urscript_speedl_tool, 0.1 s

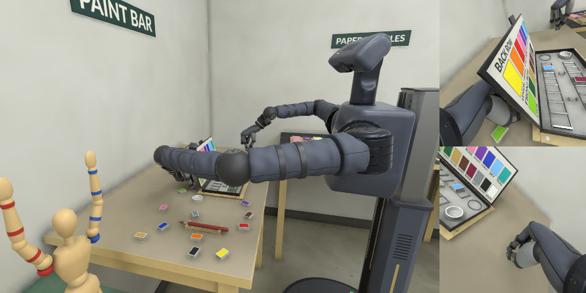R 145 367 1201, -5 100 0, -99 -5 9, 0, tips 14 38 123, 19 48 125, 6 44 68, -10 41 61, -21 40 55. L -119 417 879, 41 90 13, 20 4 -98, 21, tips 15 -22 125, 15 -72 125, 6 -44 74, -10 -40 66, -21 -39 60. Camera 433, 0 28 96, 100 1 0

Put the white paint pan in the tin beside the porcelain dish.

speedl(in_tool([0.000, 0.000, 0.000, 0.00, 0.00, 0.00]), a=5) # right
rq_move(255) # right
set_thumb([0.000, 0.000, 0.000]) # right
set_index([0.000, 0.000, 0.000]) # right
set_middle([0.000, 0.000, 0.000]) # right
set_ring([0.000, 0.000, 0.000]) # right
set_little([0.000, 0.000, 0.000]) # right
speedl(in_tool([0.000, 0.000, 0.000, 0.00, 0.00, 0.00]), a=5) # left
rq_move(220) # left
set_thumb([0.000, 0.000, 0.000]) # left
set_index([0.000, 0.000, 0.000]) # left
set_middle([0.000, 0.000, 0.000]) # left
set_ring([0.000, 0.000, 0.000]) # left
set_little([0.000, 0.000, 0.000]) # left
